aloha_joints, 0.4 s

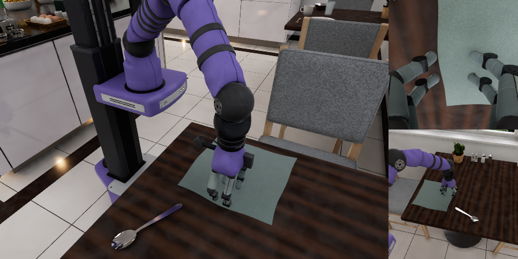R joints 28 50 -8 78 8 52 -127, 555 -323 36, 0 0 -100, 1 100 0, 44, tips 18 -30 146, 18 30 147, -18 30 147, -18 -30 146. Torso joints 450. Camera 699 -734 536, -40 70 -59, 88 48 -2
[0.493, 0.873, -0.142, 1.361, 0.134, 0.915, -2.223, 0.35, 0.018, -0.030, 0.146, 0.018, 0.030, 0.147, -0.018, 0.030, 0.147, -0.018, -0.030, 0.146, 0.450]

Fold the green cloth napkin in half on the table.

[0.500, 0.893, -0.141, 1.348, 0.133, 0.906, -2.225, 0.35, 0.018, -0.030, 0.147, 0.018, 0.030, 0.146, -0.018, 0.030, 0.146, -0.018, -0.031, 0.147, 0.450]
